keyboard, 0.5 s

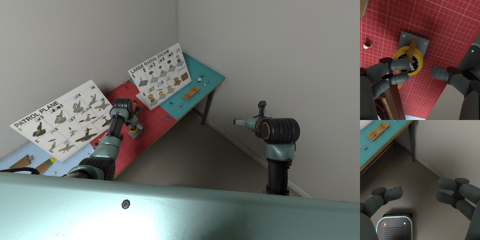R 296 545 318, 10 80 60, 99 -8 -6, 48, tips 0 -34 129, 12 32 130, -12 31 131. L -268 783 404, -1 100 1, 88 1 -48, 30, tips 0 24 129, 12 -22 130, -12 -24 131. Base. Camera 863, 0 86 51, 100 0 0

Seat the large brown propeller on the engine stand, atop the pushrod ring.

R> x1 L> f10 s1 middle 0 1 -1
